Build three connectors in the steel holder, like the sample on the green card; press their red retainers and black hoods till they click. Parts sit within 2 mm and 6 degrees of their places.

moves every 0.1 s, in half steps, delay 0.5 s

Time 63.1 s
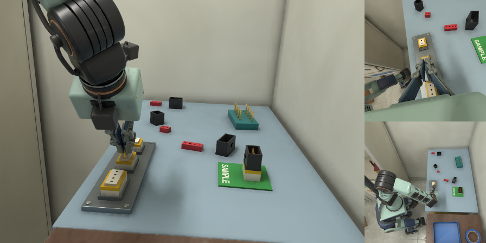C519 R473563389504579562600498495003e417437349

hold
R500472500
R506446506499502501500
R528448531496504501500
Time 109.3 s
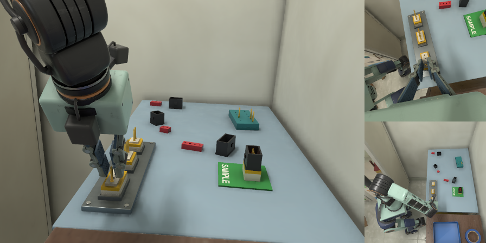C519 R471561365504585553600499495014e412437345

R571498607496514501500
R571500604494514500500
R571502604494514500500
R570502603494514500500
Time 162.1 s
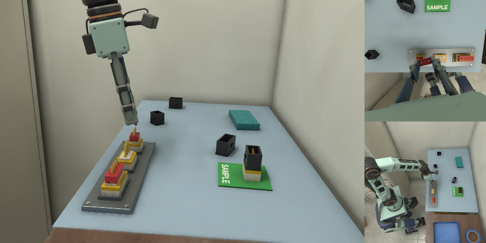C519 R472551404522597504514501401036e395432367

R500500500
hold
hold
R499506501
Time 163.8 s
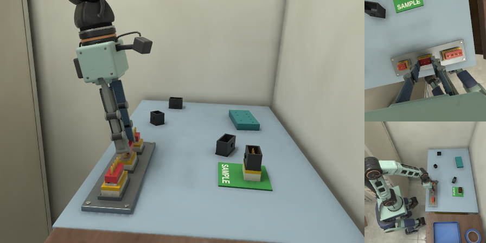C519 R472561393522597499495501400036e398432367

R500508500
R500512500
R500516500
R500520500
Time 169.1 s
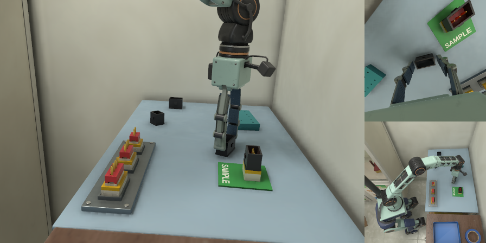C519 R526569421501600501454501411072e451464389

R500500500500500500460
R500500500500500500460
R500500500500500500490
R500500500500500500490
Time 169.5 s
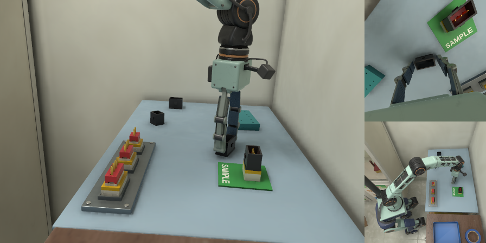C519 R526570421501600501454501411072e452465389

R500500500500500500490
hold
hold
hold
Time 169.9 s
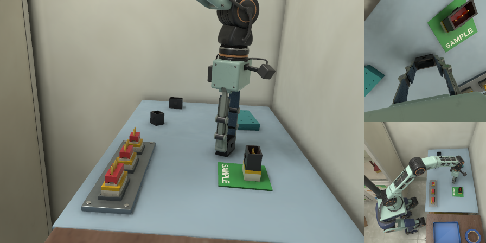C519 R526570421501600501455501411056e452465389

hold
R499478499500498500500
R496454496500494500500
R486432489500490500500
R473424476499486501500
R453432456499486501500e452442461
R436448439500488500500e439436451
R423470429500488500500
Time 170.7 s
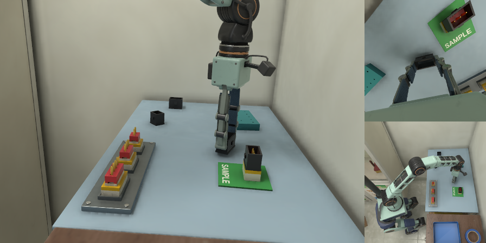C519 R526567421501600501456501410056e451464389

R421488427499486501500
R418496424499486504500
R418498424499486504500
R421500427499486501500
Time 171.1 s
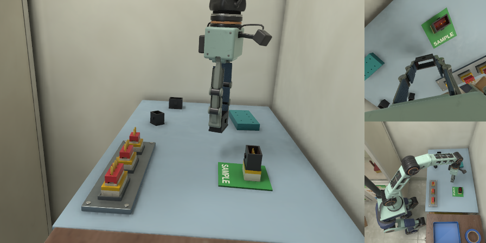C519 R518552414502600501465501406056e443454383

R421500427499488501500
R418500424499488501500
R419502425500486503500
R429504435500486503500
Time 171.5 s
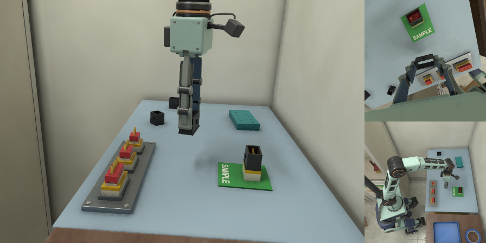C519 R501549398502600501475501403056e427442373

R442508445499488501500
R459512462499490501500
R473514476499492501500
R487510487
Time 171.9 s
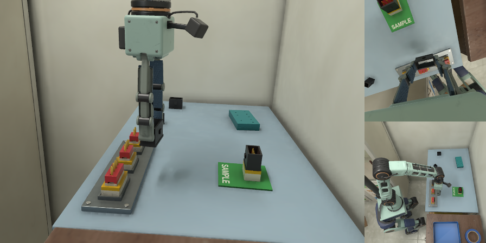C519 R484550382502600501484501401056e411435366

R496504496499498501500
hold
hold
R501510501
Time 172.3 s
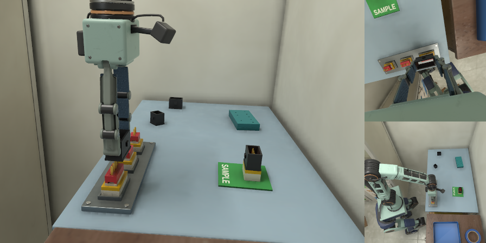C519 R472552371502600501493501400056e399432363

R501520501
R501522501
R500518500
R500516500
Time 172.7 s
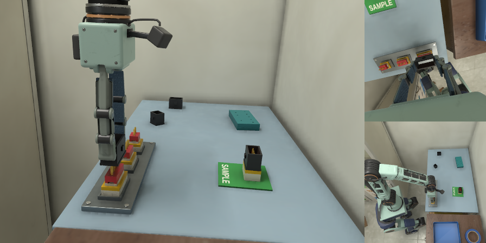C519 R471553370501600500495500400056e399432363

R500516500
R500514500
R499514499
R500516500
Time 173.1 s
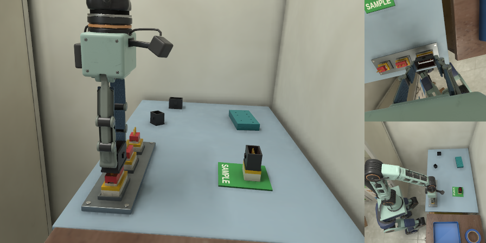C519 R472556370501600500495500400056e401433363

R500516500
hold
hold
R500504500
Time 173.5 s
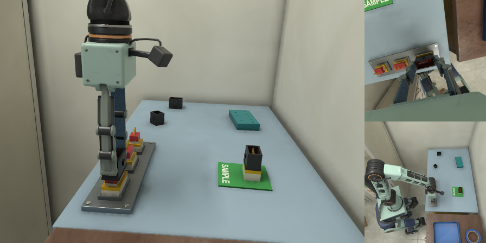C519 R472560370501600500495500400056e404433364

hold
hold
R500508500
R500512500
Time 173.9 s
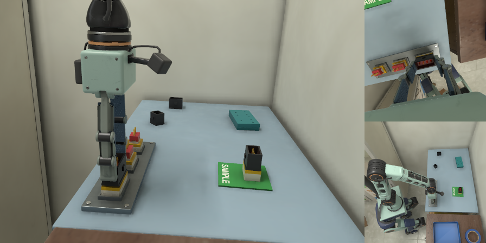C519 R472562370501600500495500400056e406433364

R500516500
R500520500
R500520500
hold
R500514500
R500508500
R500504500
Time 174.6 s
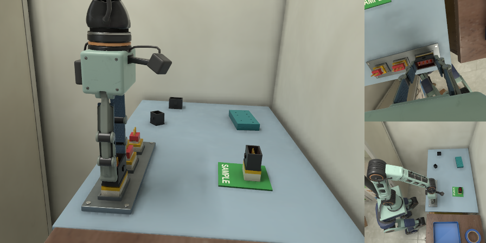C519 R472562370501600500495500400056e406433364

R500502500
hold
hold
R500502500500500500512
hold
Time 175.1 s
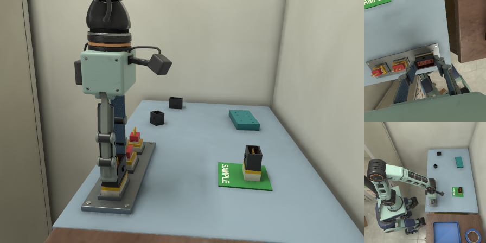C519 R472562370501600500495500400056e406434364

hold
hold
hold
hold
R501472501
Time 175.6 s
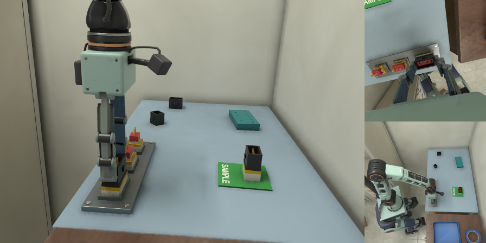C519 R472562370501600500495500400059e406434364

R503448508500498500500
R504448541500490500500
R510462581499482501480
R513478609499478501500
R514492616500478500500
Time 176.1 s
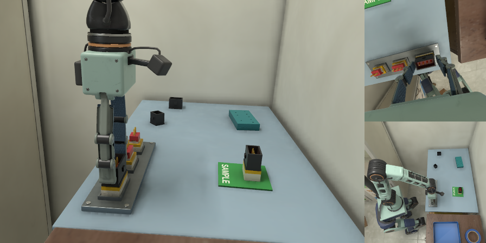C519 R471562370501600500495500400068e406434364

R514498622503478500500
R514500622503480500500
R514502619500480500500
R514502622500478500500
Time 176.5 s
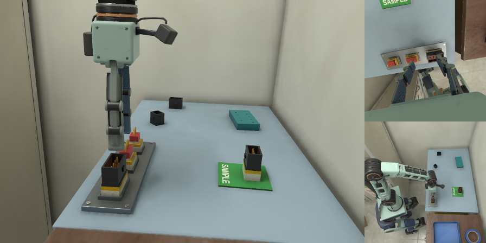C519 R473552382501600500504500400065e401433365

R514500622503478500500
R514500622503478500500
R514502622501478499500
R516504620501480499500
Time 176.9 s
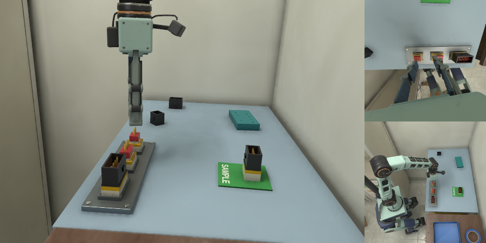C519 R476551409500600500520500402048e409435370

R514508619503480500500
R513516612503478500500
R509530596501478499500
R507540569501478499500
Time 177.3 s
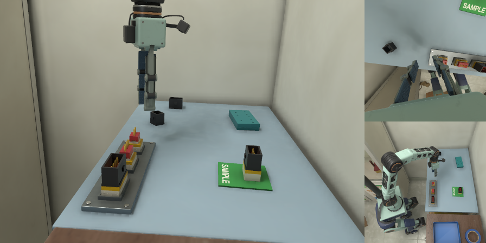C519 R479551435500600500536500407048e420440380

R507540538504482499500
R504536518504486499500
R501520504
R500506500501498499500
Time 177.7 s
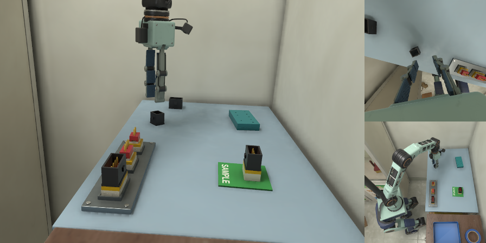C519 R481554460500600500550500413048e431450394

hold
R499500499500500500500
R500502500
R500514500
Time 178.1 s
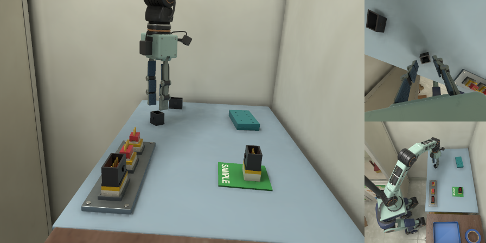C519 R482562468500600501560501420048e436457401

R499526499
R499532499
R501528499
R503520500
R500514500
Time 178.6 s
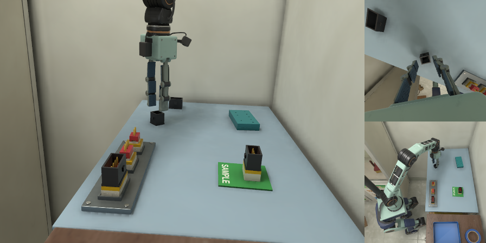C519 R482562468500600501560501420048e436457401

hold
R500502500
R500500500500500500460
R500500500500500500460
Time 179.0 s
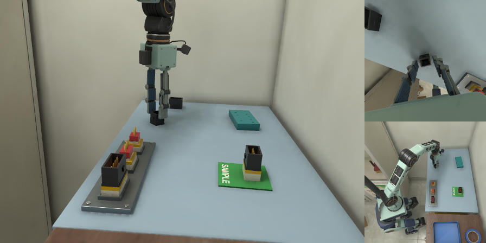C519 R482568468500600501560501420048e438459402

R500500500500500500460
R500500500500500500463
hold
hold
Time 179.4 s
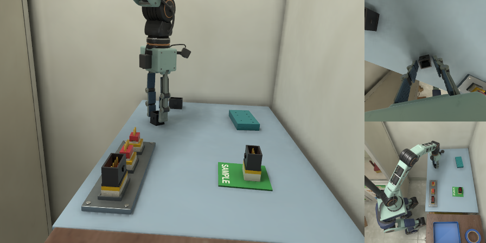C519 R482570468500600501560501420048e438459403

hold
hold
R501480499500508500500
R500456494500516500500
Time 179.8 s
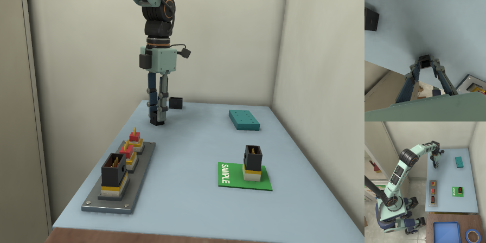C519 R482570468500600501560501420033e438459403

R496432482500522500500
R493422462500526500500
R489428429500530500500
R484446400499530501500
R481472385499528501500
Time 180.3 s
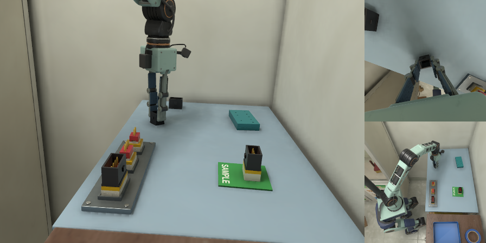C519 R482569468500600501559501419032e437459402

R481490380499528501500
R481498380499528501500
R481502383499530501500
R483504401499530501500
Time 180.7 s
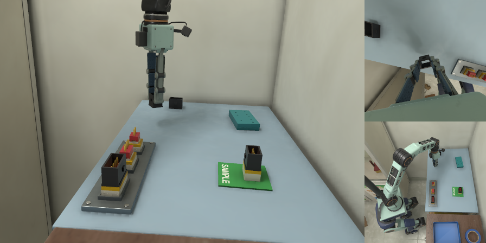C519 R481553459501600502542501409032e430449394

R486508421497528503500
R490512442497524503500
R494514460499518501500
R497508480499510499500
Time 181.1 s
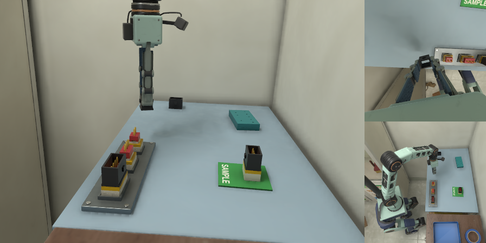C519 R477550433501600502522501402032e418439380

hold
hold
hold
R501512501
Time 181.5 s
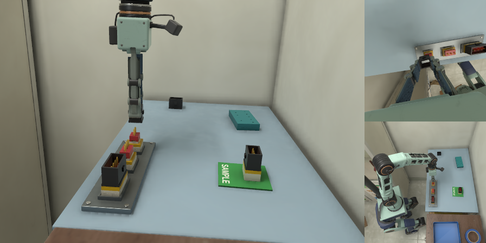C519 R474551415500600501501501400032e411436374

R500522503500500503500
R500524500
R500518500
R500516500501500499500
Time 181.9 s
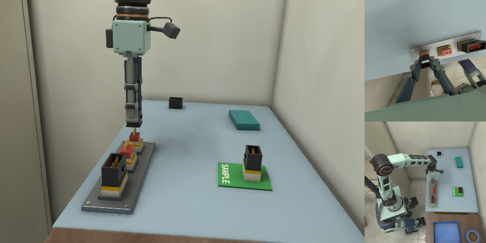C519 R474552413501600500497500400032e410435373

R500514500
R500514500
R500516500
R500518500
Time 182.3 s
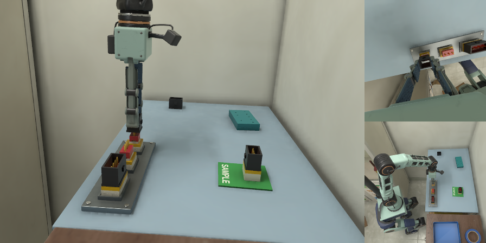C519 R474556413500600500497500400032e413436374

R500516500
hold
hold
R500508500
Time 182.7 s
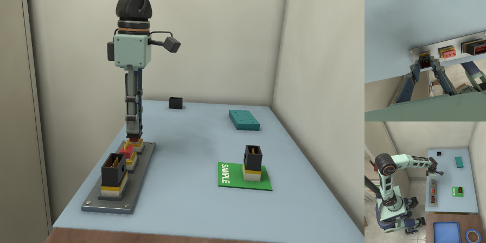C519 R474559413500600501497501400032e414437375

R500514500
R500518500
R500520500
hold
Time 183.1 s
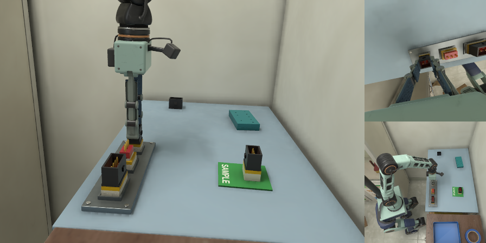C519 R474562413500600501497501400032e416437376

hold
R500514500
R500508500
R500504500
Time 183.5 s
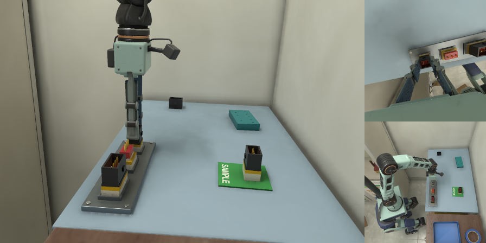C519 R474562413501600501496501400032e416437376

R500502500
hold
hold
R500502500500500500512
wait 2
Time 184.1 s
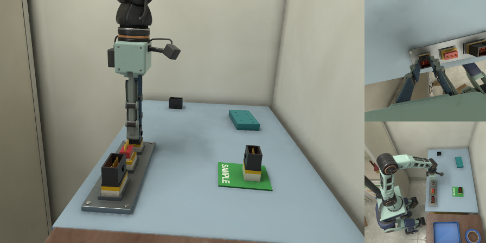C519 R474562413500600501497501400032e416437376

hold
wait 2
R500474500500498500500
R501450507500492500516
R507446541503476497500
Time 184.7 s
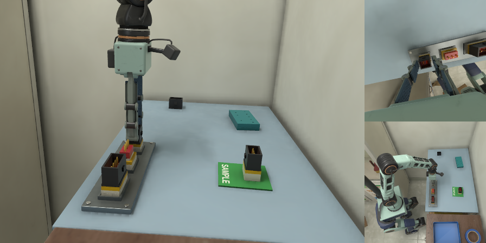C519 R474562413500600501496501400044e416437376

R517464579504462496500
R524478606503454494500
R527490617503454494500
R527498623504454496500e557530539
R527502620506454494500
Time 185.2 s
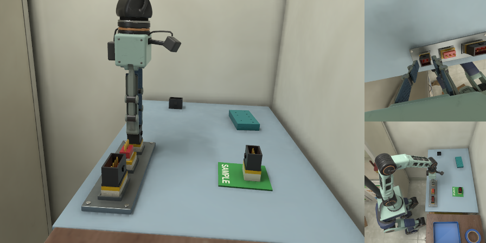C519 R474557414501600501499501400045e413436374

R527502620507454493500
R524500620507454493500
R527500623507452496500
R529502622506454494500
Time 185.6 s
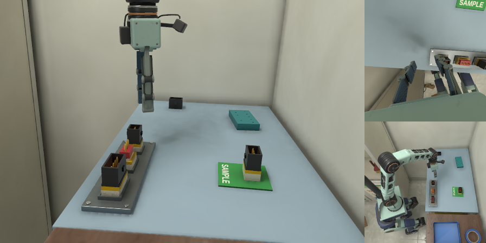C519 R478551434503600504530503405060e418439380

R527502620507454493500
R527502623507454493500
R530508620507454493500
R527518614508454494500
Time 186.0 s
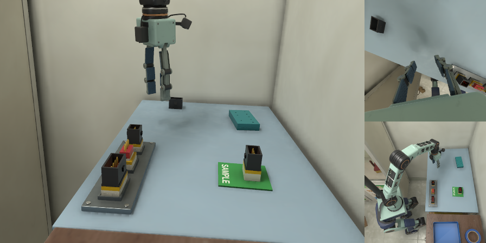C519 R484551461505600509561504421060e430448391

R520530593508454494500
R517540568507456493500
R511538542507462493500
R506536520506470494500
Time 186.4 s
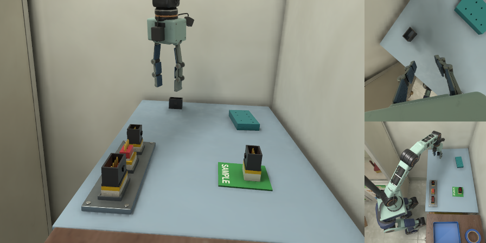C519 R490551487504599514585503447060e440463405

R503520506503484497500
R501506501
hold
R500498500501500499500
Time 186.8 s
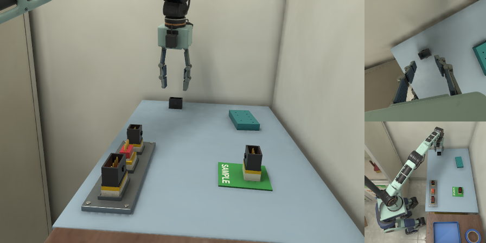C519 R494557507502598519598502479060e445483420

hold
hold
R501516499
R501528499
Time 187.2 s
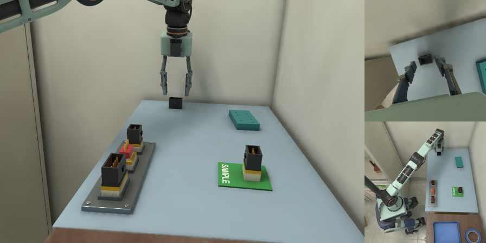C519 R495562509502598521600500493060e446487421

R500534500
R500526500
R500520500
R500514500
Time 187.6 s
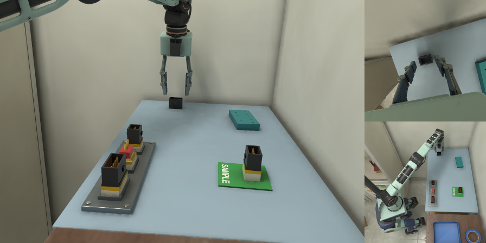C519 R495561510502598522600499493060e446486420

hold
R500502500
R500500500500500500460
R500500500500500500460
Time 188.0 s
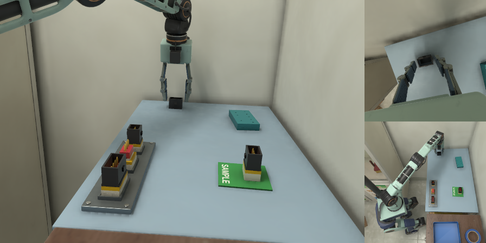C519 R495567509502598522600499493060e447488420

R500500500500500500460
R500500500500500500460
R501500501500500500460
R500500500501500501490
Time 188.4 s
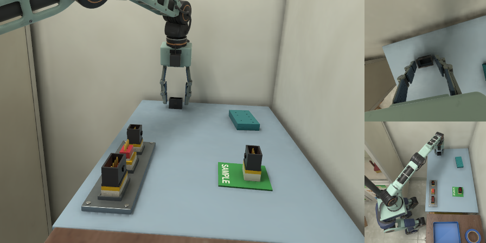C519 R495569509502598521600499493060e448489420

R499500501500500500490
R500500500500500500490
hold
hold
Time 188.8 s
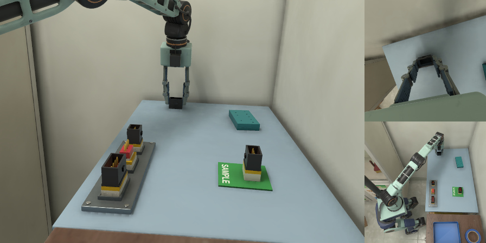C519 R495569509502598521600499493045e448489420

hold
hold
hold
R499478499500508500500
